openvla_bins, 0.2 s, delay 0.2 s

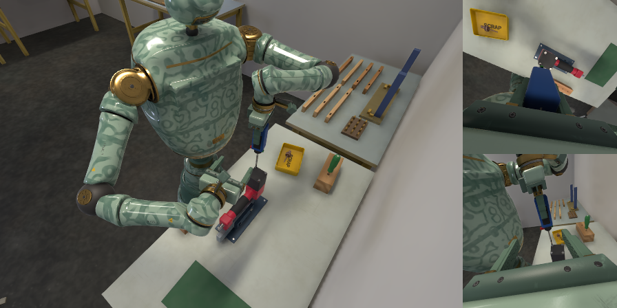R 11 37 742, 42 -55 72, 90 35 -26, 85. L 95 -60 837, -1 68 74, -43 66 -61, 42. Base. Camera 968, 2 -66 -75

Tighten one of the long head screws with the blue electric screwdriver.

128 128 128 128 128 128 196 128 128 128 128 128 128 73 128 128 128
